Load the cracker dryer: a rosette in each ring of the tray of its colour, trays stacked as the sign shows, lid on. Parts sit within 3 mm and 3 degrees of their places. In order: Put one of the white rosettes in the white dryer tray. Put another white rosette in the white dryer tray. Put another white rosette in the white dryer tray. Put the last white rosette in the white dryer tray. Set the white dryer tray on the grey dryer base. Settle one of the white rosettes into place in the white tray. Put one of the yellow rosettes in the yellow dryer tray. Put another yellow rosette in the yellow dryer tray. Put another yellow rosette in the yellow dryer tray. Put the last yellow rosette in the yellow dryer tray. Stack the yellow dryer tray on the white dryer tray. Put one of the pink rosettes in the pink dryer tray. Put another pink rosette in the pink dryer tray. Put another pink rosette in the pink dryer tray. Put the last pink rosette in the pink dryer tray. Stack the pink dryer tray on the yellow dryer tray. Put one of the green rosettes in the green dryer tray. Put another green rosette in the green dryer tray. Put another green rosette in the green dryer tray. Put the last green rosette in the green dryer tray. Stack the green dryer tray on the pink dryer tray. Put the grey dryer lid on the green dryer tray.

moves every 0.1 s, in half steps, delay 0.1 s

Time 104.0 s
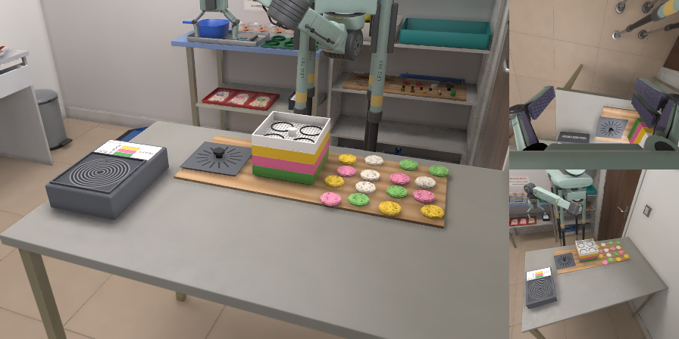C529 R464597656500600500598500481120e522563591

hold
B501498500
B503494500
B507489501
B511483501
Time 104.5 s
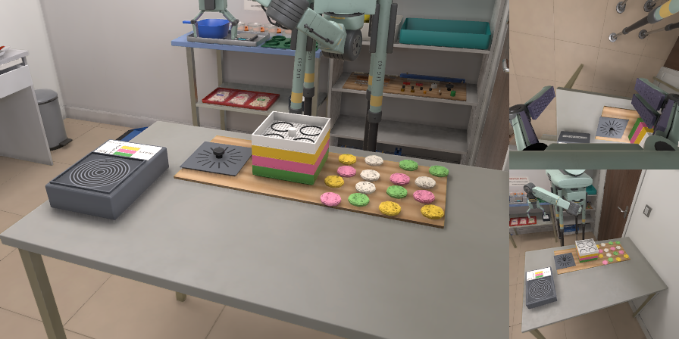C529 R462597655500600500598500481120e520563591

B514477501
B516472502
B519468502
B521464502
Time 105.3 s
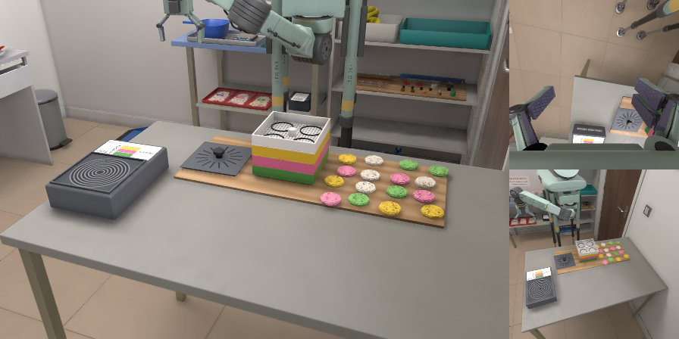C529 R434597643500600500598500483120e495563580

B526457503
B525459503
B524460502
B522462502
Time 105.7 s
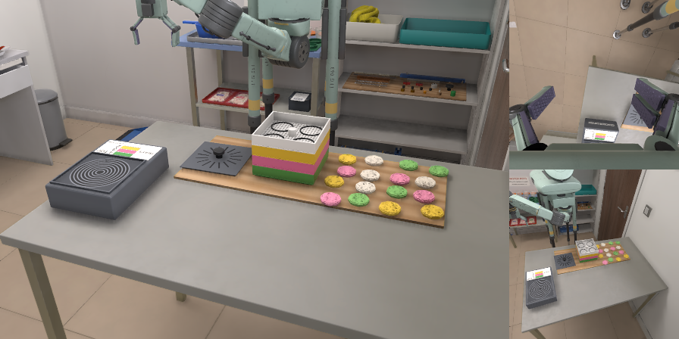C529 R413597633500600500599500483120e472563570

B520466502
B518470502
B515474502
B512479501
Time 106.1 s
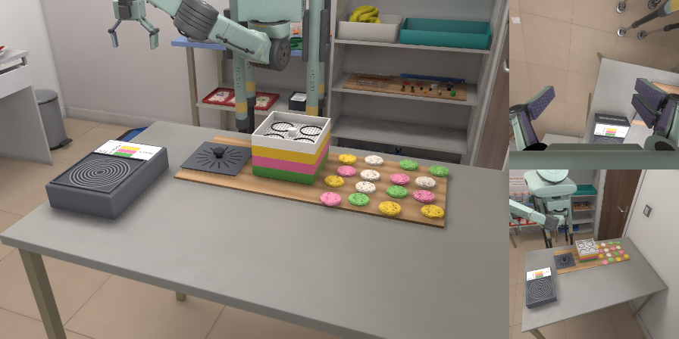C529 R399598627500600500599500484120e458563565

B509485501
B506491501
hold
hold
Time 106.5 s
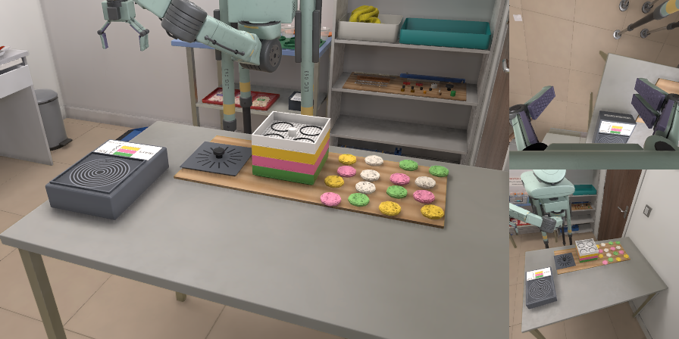C529 R394598625500600500599500484120e454563562

hold
hold
hold
R510502494500498500460
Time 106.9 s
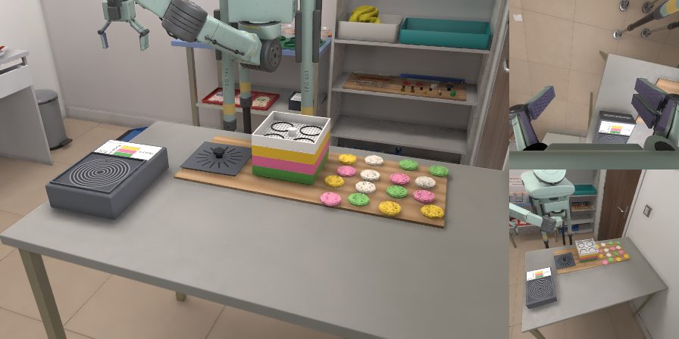C529 R394598625500600500599500484120e454563562

R528504486500496500460
R549506474500494500460
R564510463500494500460
R581512453500494500460
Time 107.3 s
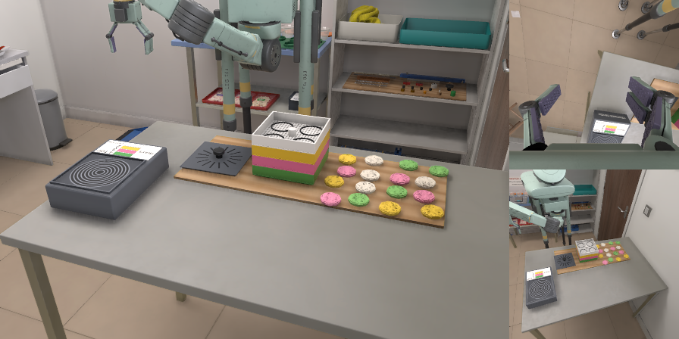C529 R401598621500600500599500487102e459563559

R593514449502494499460
R597514447500492497468
R599514446499492498500
R600514445499494498500
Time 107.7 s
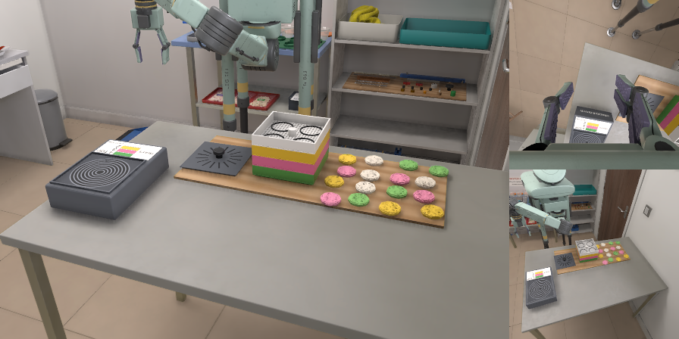C529 R421602610499600500600501493065e477567548

R600514445500494497500e625516476
R602514444500494497500e640510487
R599514446500494497500e649504504
R597514447500494497500e653506518
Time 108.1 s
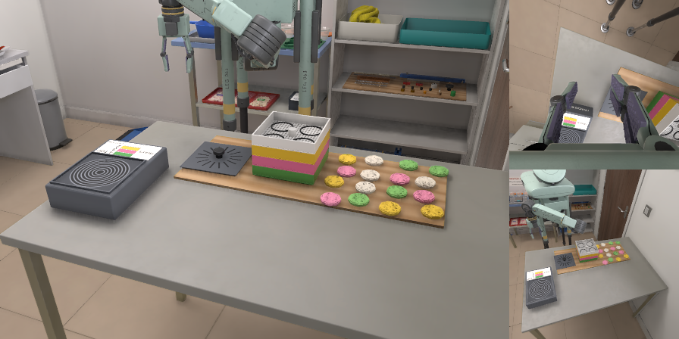C529 R445605597499600500600501498056e511573543

R599514446500492497500e663504539
R599514446499492498500e666500560
R602514444499494498500e669500582
R600514445502494499500e657504599
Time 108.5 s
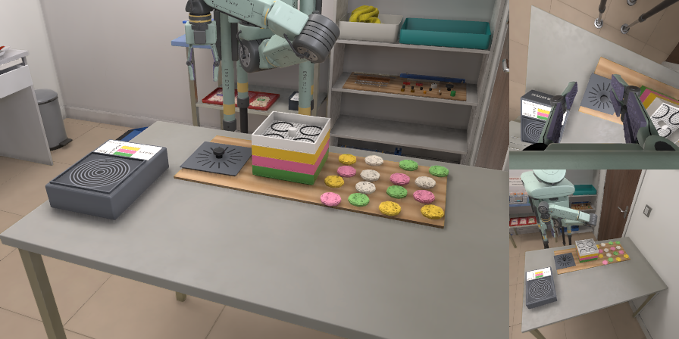C529 R466608586499600500600501503056e547574554

R600514445502494499500e642506615
R600514445499494498500e624506625
R600514445499494498500e604502632
R597514447500492497500e580492632
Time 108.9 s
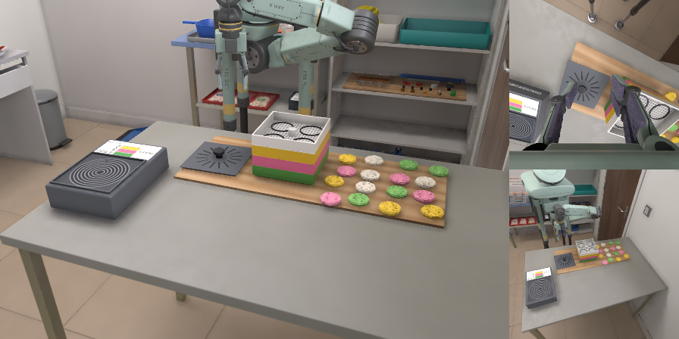C529 R484611576499600500600501507056e569576573

R599514443499492498500e563488634
R599514443499494498500e545494617
R599514443499494498500e531496600
R602514444499492498500e523504581
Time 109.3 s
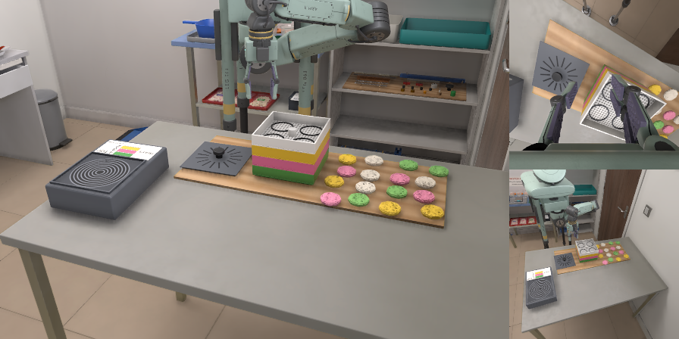C529 R508614562499600501599501513056e585575606

R599512446499492498500e512496569
R602514444499494498500e509502553
R599514443497494497500e509516532
R596514443497494497500e504504526
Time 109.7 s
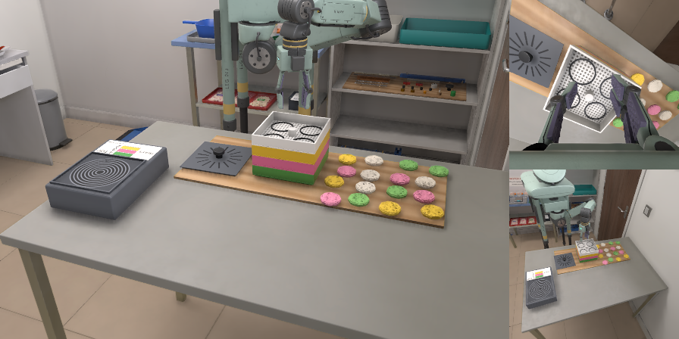C529 R527617553499600501599501517056e587576616

R598514445499492498500e498488523
R602514444499492498500e499494511
R601516442499494498500
R598520442499494498500
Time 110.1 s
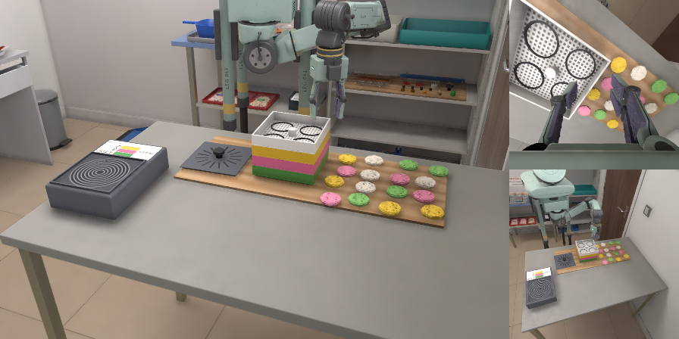C529 R548620541499600500597501522056e588577620

R598526442500492497500
R589542447500492497500
R579560453497494497500
R561582463497494497500
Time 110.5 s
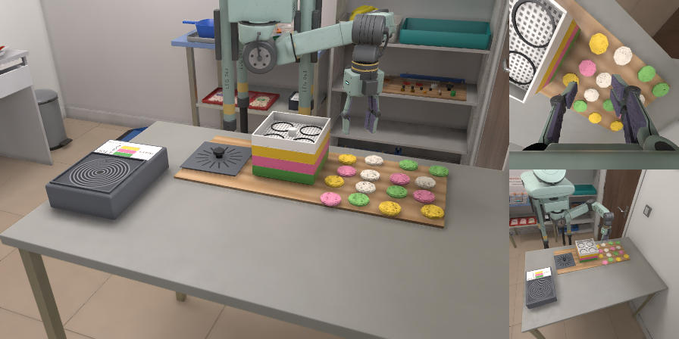C529 R568627530499600501596501527056e589582616

R539592474499494498500
R520588483499494498500
R508574491499494498500
R500548497499496498500
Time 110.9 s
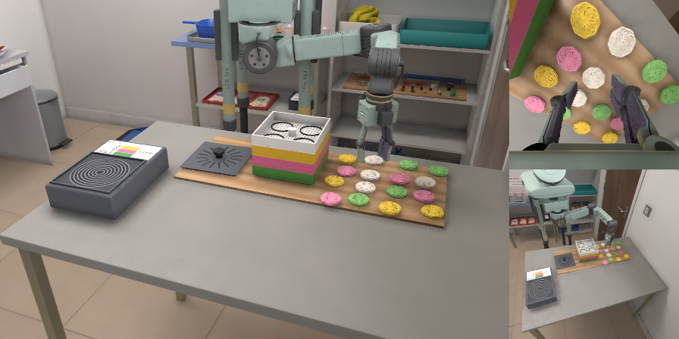C529 R575647526500600500595500532056e591593614

R499528498
R500514500
hold
R499502498500498500500
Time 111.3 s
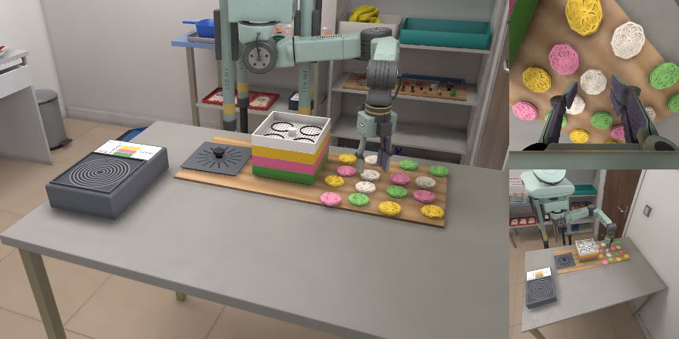C529 R575651526500600500595500533056e591595615

hold
R500500500500500500500
hold
R500500500
hold
R500502500
R498512501
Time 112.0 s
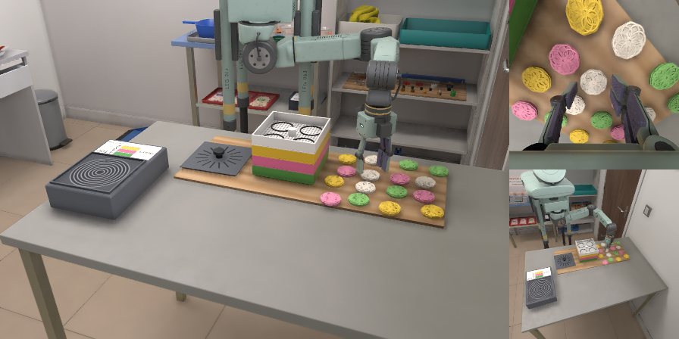C529 R575651526500600500594500533056e591595614

R497522500
R499520498
R500512500
hold
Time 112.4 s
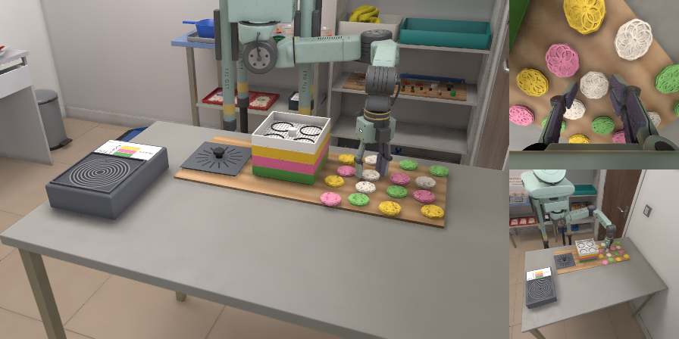C529 R575655526500600500594500533056e591597614

hold
R500500500500500500491
hold
hold
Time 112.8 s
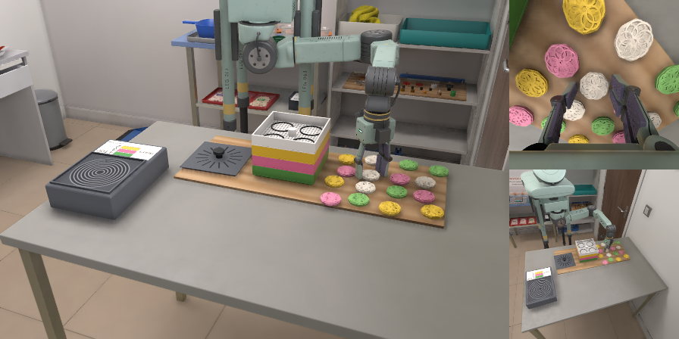C529 R575655526500600500594500533051e591597615

hold
R500498500
R500488500
R497472500
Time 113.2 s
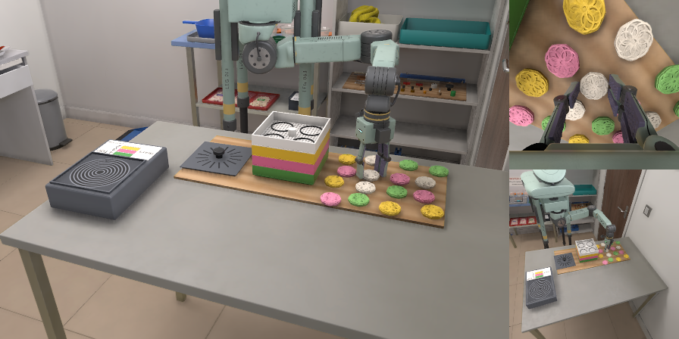C529 R575655526500600500594500533049e591597615

R486452502
R471434504500498500500
R460422506500496500500
R451414508
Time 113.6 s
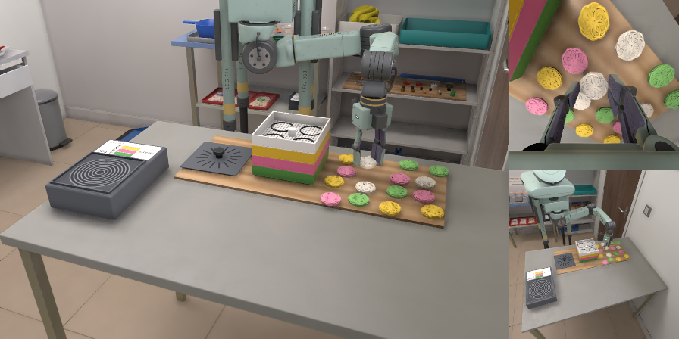C529 R570641526500600500594500535049e590589614

R444416509500498500500
R436420508500496500500
R424430510
R414442511501498502500
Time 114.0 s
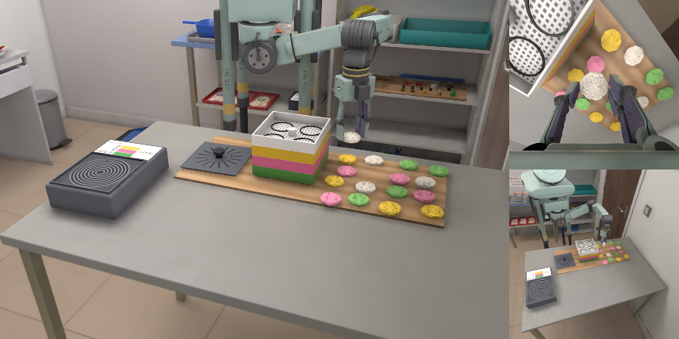C529 R556624528501600499593500537049e588580612

R407460515501498502500e483462478
R401474514501496502500e482464473
R398486514501496502500e482472468
R398496514e481476463
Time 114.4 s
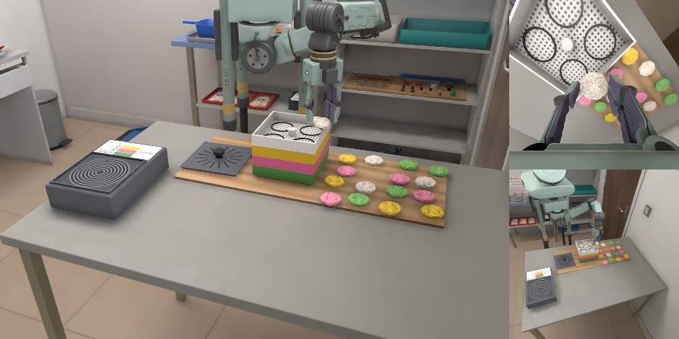C529 R535617531501600500592499539049e584572606

R397502515501498502500
R398504514498496501500
R417508511498496501500e482494458
R434514509e491522453
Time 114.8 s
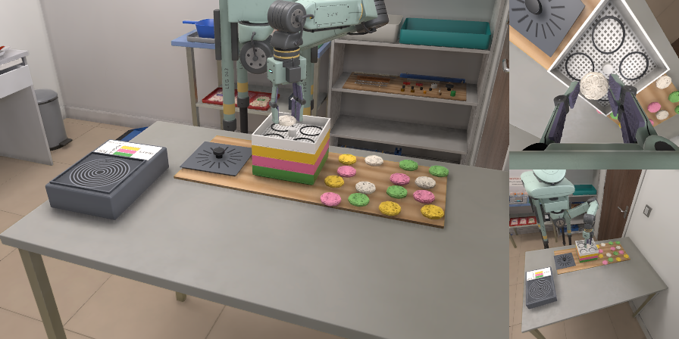C529 R516618534501600500591499541049e580568599

R463518506501498502500e498530464
R487518500e503520485
R500512500e503506500
hold
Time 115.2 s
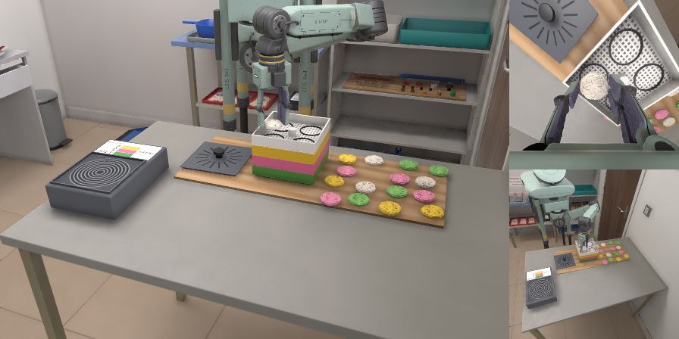C529 R510622535500600500591500542049e579572592

R500502500
hold
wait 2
R502514499
R502530499
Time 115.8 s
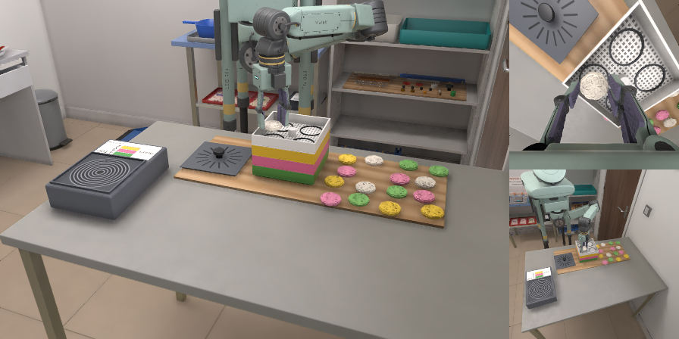C529 R510622535500600500591500542049e579572592

R500538500
R499536498
R500524500
R500514500500500500507
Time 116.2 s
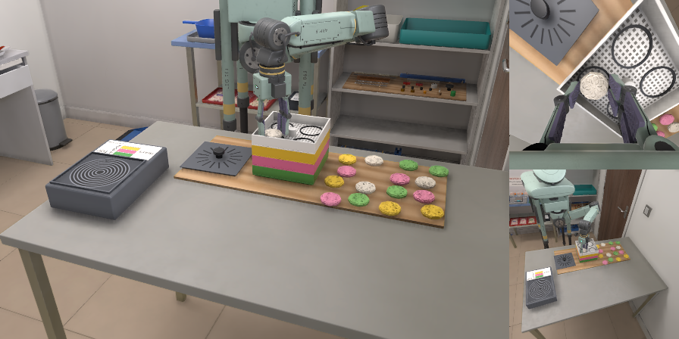C529 R510630535500600500591500542049e580576591

hold
hold
hold
R500498500
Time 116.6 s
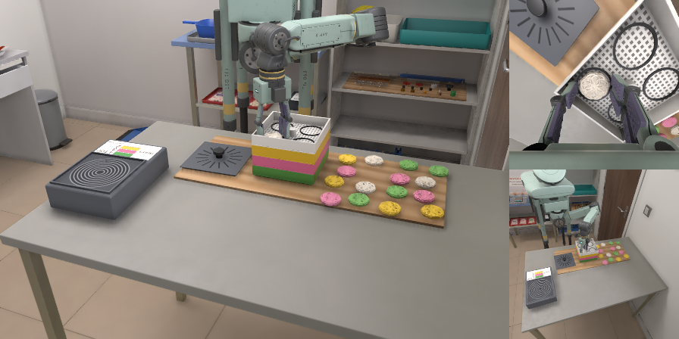C529 R510631535500600500591500542056e580576591

R500486500
R502470499
R504448499
R514434498500500500504
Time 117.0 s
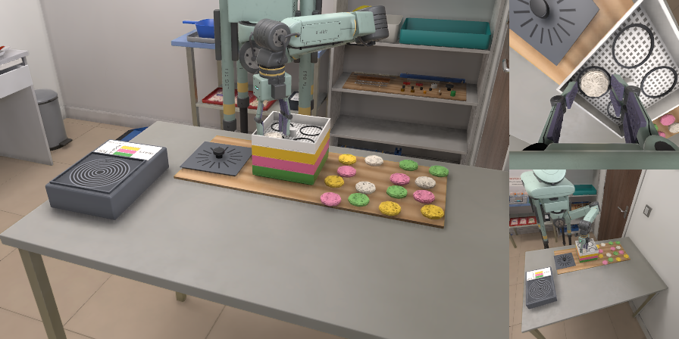C529 R510627535500600500591500542056e580575591

R542436493500496500500
R573446487500494500500
R592470481500492500500
R601492479500490500500e520512541
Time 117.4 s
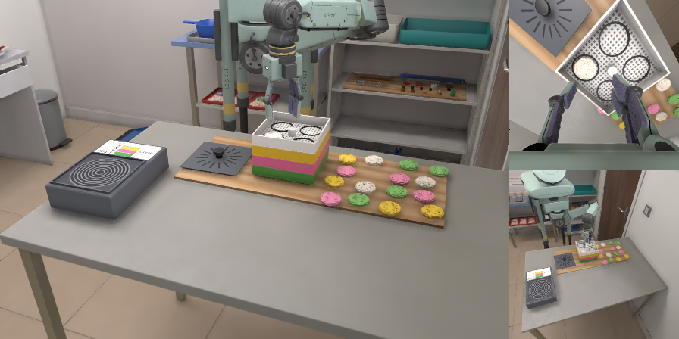C529 R518614533500600500590500544060e580571596

R604510479500490500500e518516540
R605520481500490500500
R602530480500490497500
R599534480500490497500
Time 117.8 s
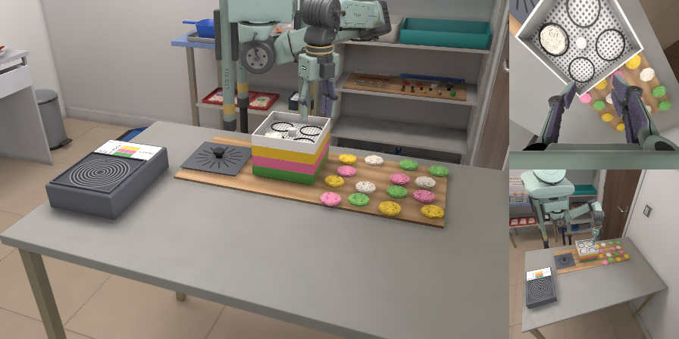C529 R543616528499600500586501551060e585577606

R599540480499490498500
R595542481499490498500
R598548482499490498500
R594548480499490498496
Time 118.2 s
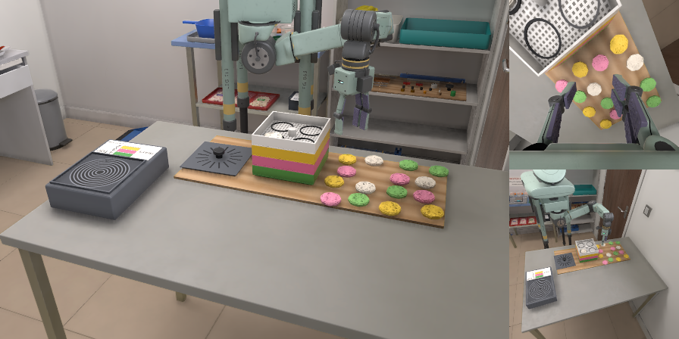C529 R561623525500600500583500556060e588582609

R592546481499490498500
R592544481502490499500
R595546481502490499500
R594548480499490498500
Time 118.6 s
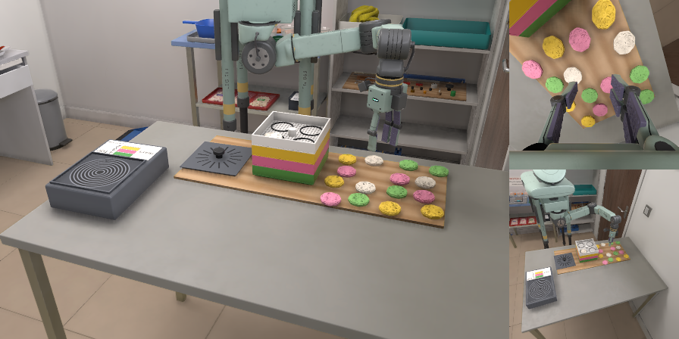C529 R584634521499600501578500563056e589589609

R591548480497490497500
R589548481499490498500
R573546484499490498500
R555540487499492498504
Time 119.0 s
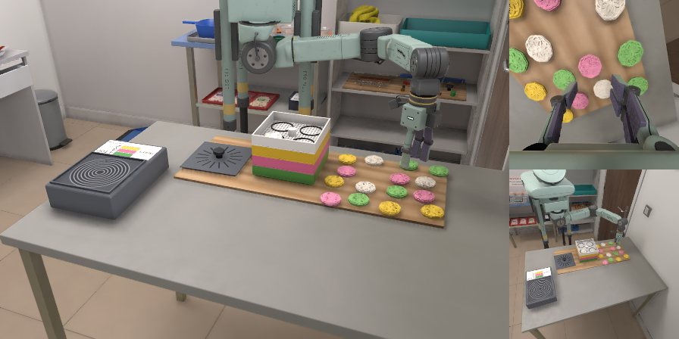C529 R603644517499600501573500569056e589594605

R528530492499494498500
R510522496
R502512499500498497500
hold
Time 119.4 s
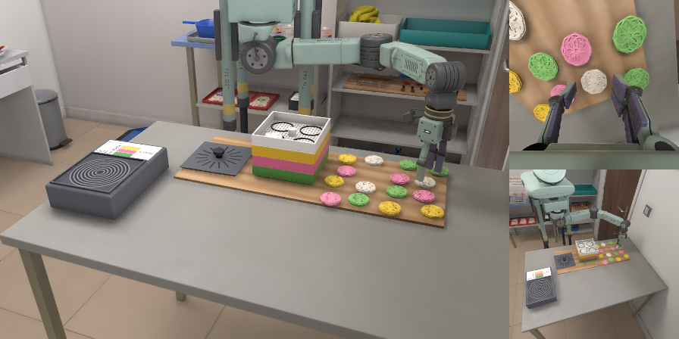C529 R609650516499600500570500571060e589597603

R499502498
hold
hold
hold
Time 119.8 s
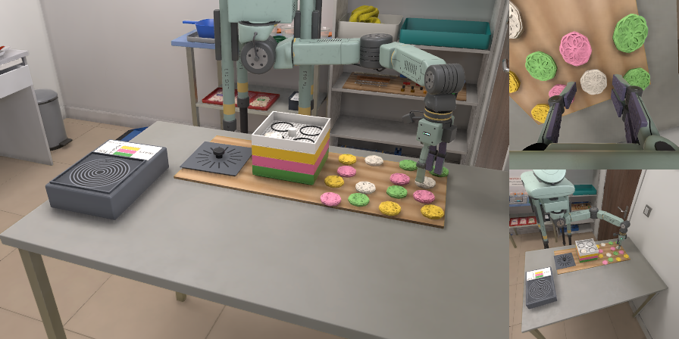C529 R609651516500600500570500571060e589597603

R497506500
R497514500
R500518500
R500518500
R500514500
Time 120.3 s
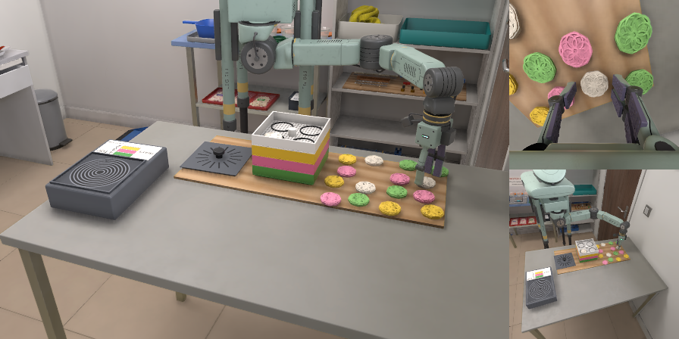C529 R609653516500600500570500571060e589598603

hold
R500502500
R500500500500500500487
hold
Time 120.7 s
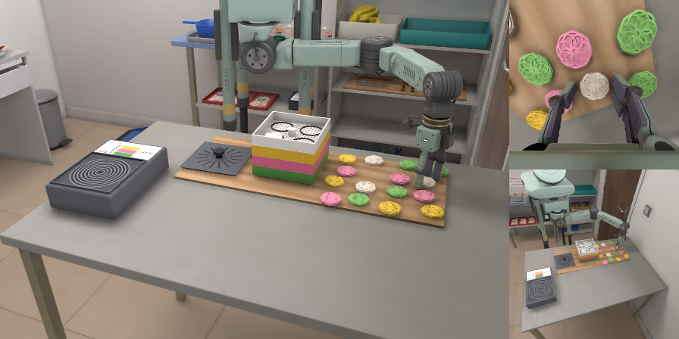C529 R608655516500600500570500571060e589599603

hold
hold
R500498500
R500488500
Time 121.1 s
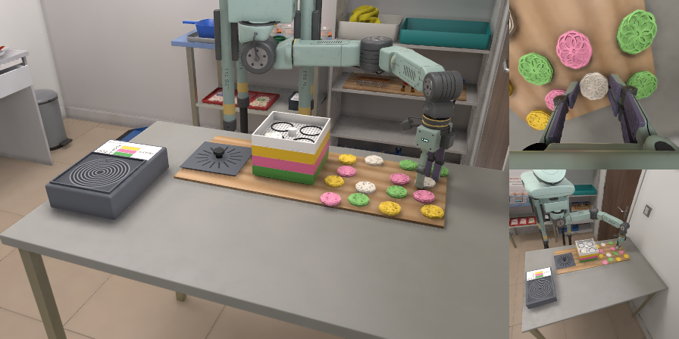C529 R608655516500600500570500571049e589599603

R496474501500498500500
R477460504500490500500
R453452507500478500500
R433448511500470500500
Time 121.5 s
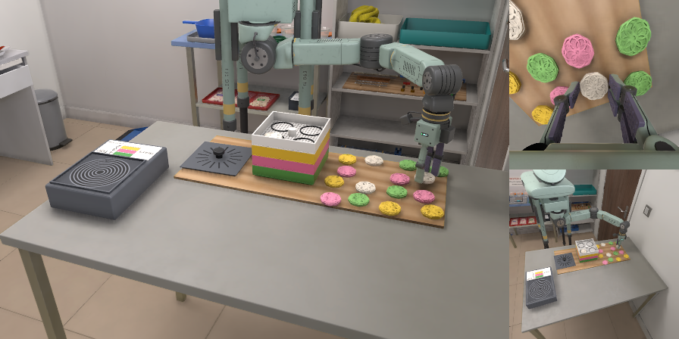C529 R605649516500600500566500575049e589595605

R420446511500466500500
R414448514500464500500
R414450514498462501500
R415452512500464503500
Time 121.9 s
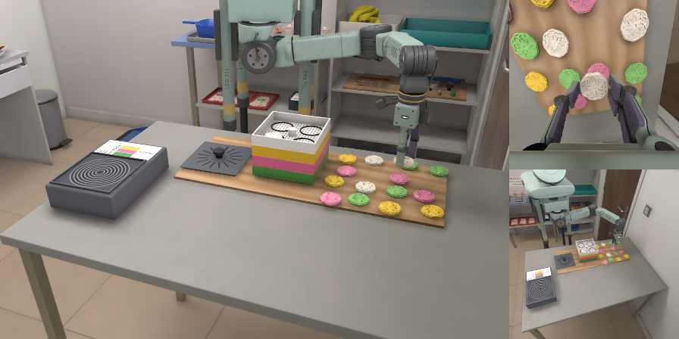C529 R591639518501600500548500588049e589590608

R414452511501464502500
R413452512501464502500
R411450513501462502500
R411454513500462503500
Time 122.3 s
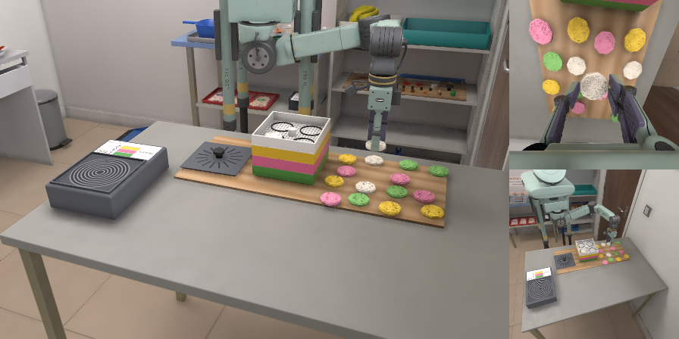C529 R572629521501600500523500597049e588583609

R410460512500464503500
R408466513501464502500
R405470513500464500500
R404482514500464500500
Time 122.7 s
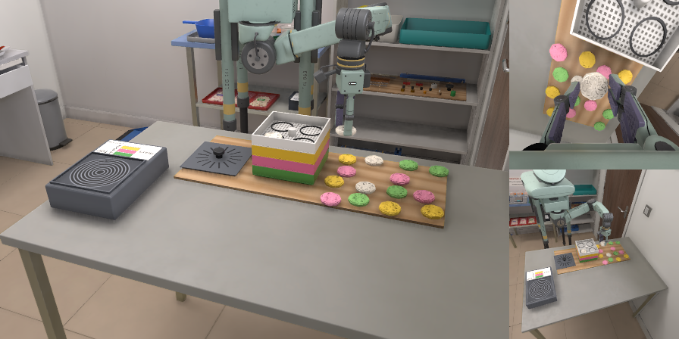C529 R551619524501600500493500600049e584573606

R404494514501464502500
R417506511500464503500
R438514508500468503500e497510476
R466520506501476502500e504524480
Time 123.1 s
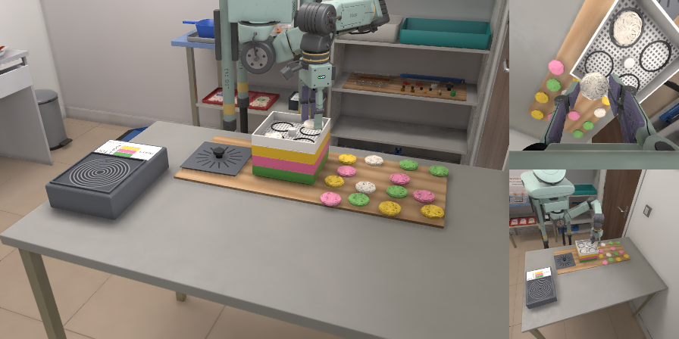C529 R532618527501600500467500594049e581569601

R489520502501486502500
R500512500
hold
R502502499
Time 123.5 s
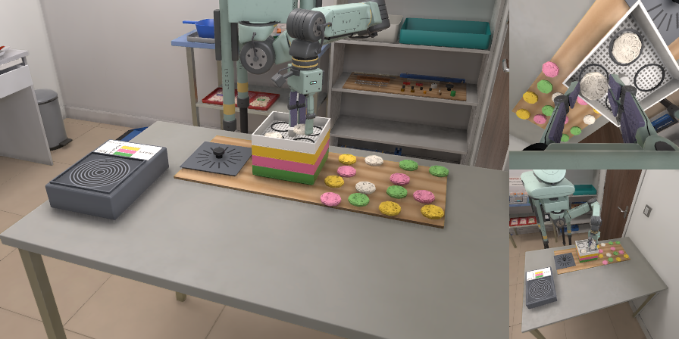C529 R529622528500600500459500591049e582571600

hold
hold
hold
R501514502
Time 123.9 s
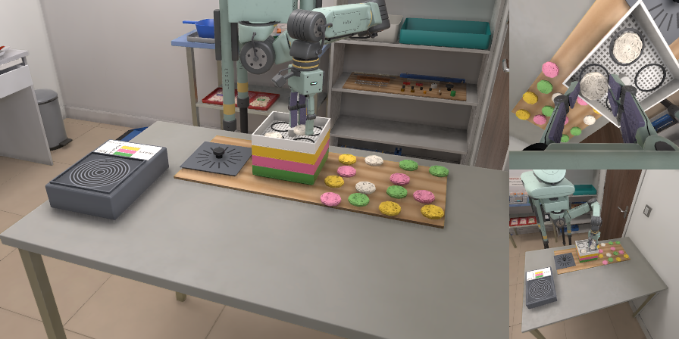C529 R529622527500600500459500591049e582572600

R501530502
R501538502
R500536500
R500524500
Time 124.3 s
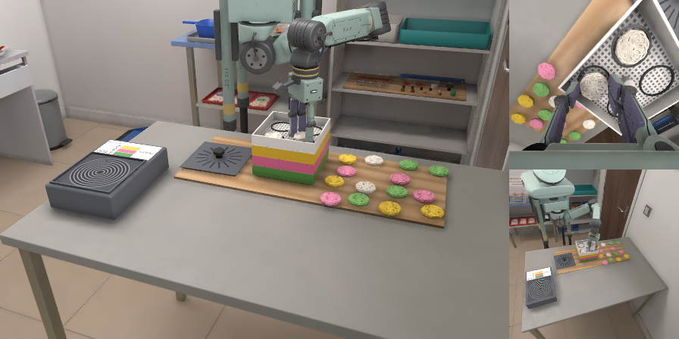C529 R530629528500600501459499591049e583575600

R500514500499500498507
hold
hold
hold
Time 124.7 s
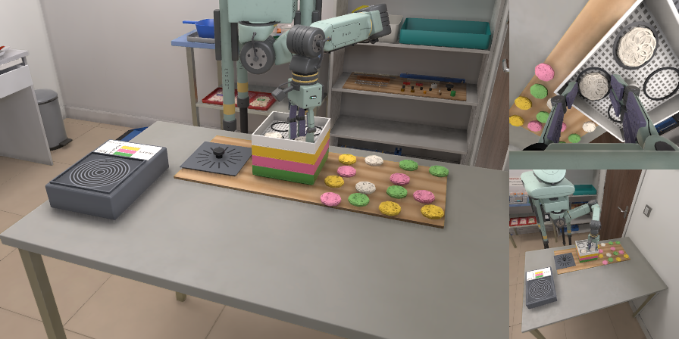C529 R530631528501600500459500591056e583575600

R500498500
R500486500
R500472500
R502450499
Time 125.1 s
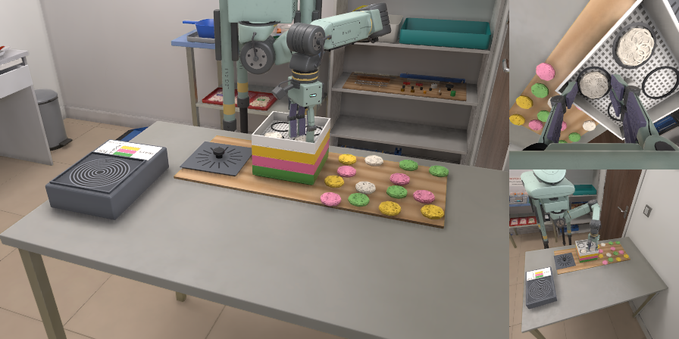C529 R530629528501600500459500591056e583575600

R509432495500498500504
R534432484500490500500
R561446473501480502500
R582478463501470502500
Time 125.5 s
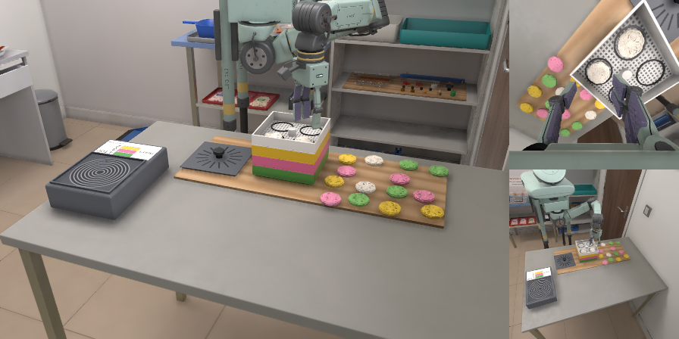C529 R536614525500600500452500588060e581569602

R585514461500466500500
R582546463499464498500
R572566467499466498500
R564580471499466498500
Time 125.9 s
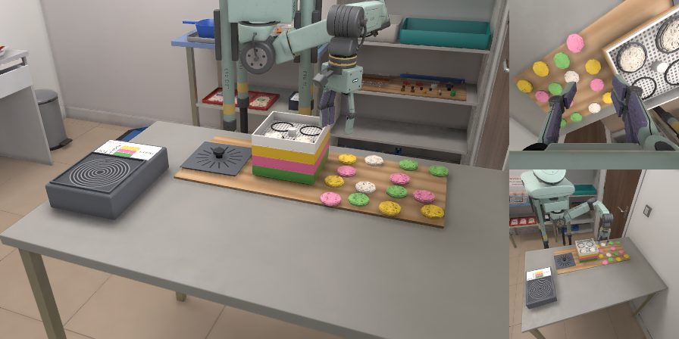C529 R552620518500600500434499575060e582571602

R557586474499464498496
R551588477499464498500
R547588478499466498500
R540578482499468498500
